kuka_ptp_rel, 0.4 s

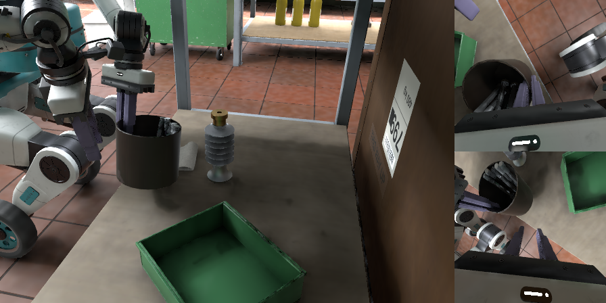R joints 32 70 -32 112 89 -91 11, 377 -320 211, -5 26 -96, 38 -89 -26, 34. L joints 36 -10 -57 88 37 -101 137, 349 -148 135, -7 -27 -96, -93 35 -4, 8. Torso joints 12. Camera 755 -867 580, -17 83 -53, 98 21 1

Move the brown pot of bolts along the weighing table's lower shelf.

R: PTP_REL {A1 0.15, A2 0.01, A3 0.06, A4 0.01, A5 0.12, A6 -0.19, A7 0.06}
L: PTP_REL {A1 0.23, A2 -2.10, A3 -1.77, A4 -10.46, A5 0.18, A6 7.62, A7 -6.35}
L: GRIP(0.1)
SET_torso({t1 -1.3})
